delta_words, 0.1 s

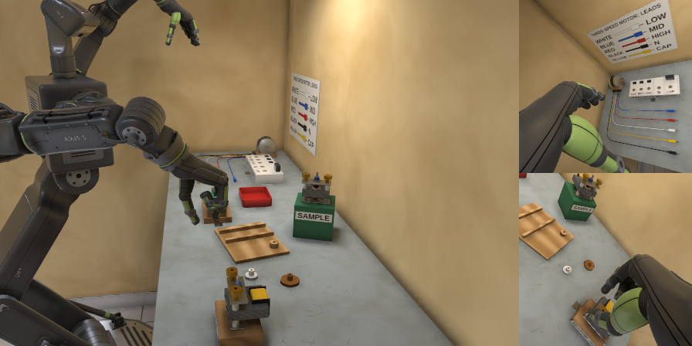R -96 321 699, 3 100 2, 87 -4 49, 14, tips 15 27 124, 15 67 125, 6 44 74, -10 40 66, -22 39 60. L -264 14 1460, 0 100 0, -72 0 -70, 96, tips 15 12 123, 21 -106 124, 4 -106 125, -13 -107 122, -28 -104 102. Base. Camera 530, 1 32 95, 100 -2 0

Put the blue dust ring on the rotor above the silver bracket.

done
